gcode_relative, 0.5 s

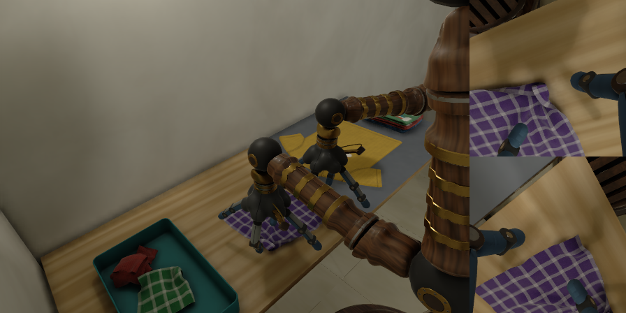R 410 -42 93, 0 0 -100, -17 99 0, 84, tips 0 -52 179, 146 0 157, 0 52 179, -144 0 159. L 402 215 83, 1 0 -100, -42 91 0, 85, tips 0 52 179, 146 0 157, 0 -53 179, -146 0 157. Base. Camera -43 625 778, 67 -48 -57, -63 -78 -8

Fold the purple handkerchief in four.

T1 G91 G1 X3.6 Y-21.8 Z2.5 A0.0 B0.3 C33.4 S84.4
T1 M100 (ring) -1.8 0.0 -1.5
T2 G91 G1 X35.0 Y20.9 Z10.9 A0.0 B0.1 C26.4 S85.2
